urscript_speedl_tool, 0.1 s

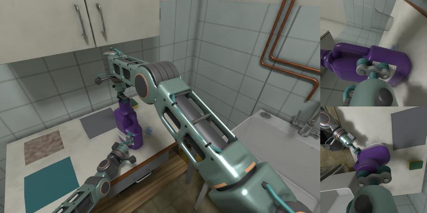R -179 433 625, 1 100 -1, -64 2 77, 0. L -150 614 547, 37 1 93, -2 100 0, 0. Camera 714, 0 60 80, 100 0 0

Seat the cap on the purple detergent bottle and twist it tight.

speedl(in_tool([-0.023, -0.002, 0.034, 0.01, 0.01, 1.51]), a=5) # right
rq_move(255) # right
speedl(in_tool([0.000, 0.000, 0.000, 0.00, 0.00, 0.00]), a=5) # left
rq_move(255) # left
